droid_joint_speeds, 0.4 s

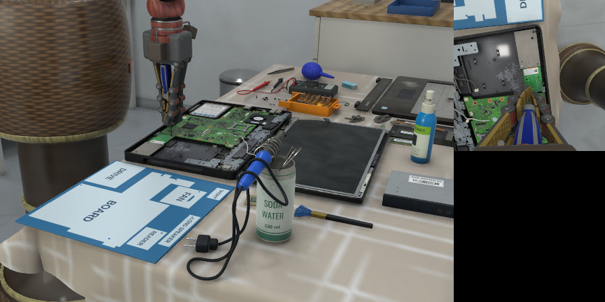R joints 46 44 3 129 2 4 71, 322 -304 62, 0 0 -100, -87 50 0, 11. Torso joints 258. Base. Camera 416 -1443 457, 2 92 -39, 100 -2 1

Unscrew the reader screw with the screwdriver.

[0.01, 0.00, 0.04, -0.04, 0.17, 0.00, -1.21, 0.99, -0.001, 0.000, 0.000, 0.000]
